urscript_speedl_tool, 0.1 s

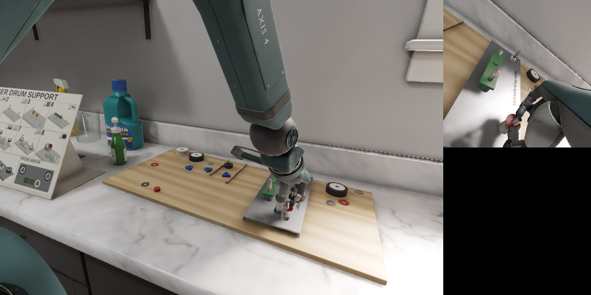R 162 312 462, 0 100 0, 74 0 67, 12, tips 16 27 107, 17 63 109, 6 45 63. Base. Camera 362, 1 34 94, 100 -3 0

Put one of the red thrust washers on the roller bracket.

speedl(in_tool([-0.001, 0.000, 0.039, 0.00, 0.00, 0.00]), a=5)
rq_move(255)
set_thumb([0.000, 0.000, 0.000])
set_index([0.000, 0.000, 0.000])
set_middle([0.000, 0.000, 0.000])
set_base([0.000, 0.000, 0.00])
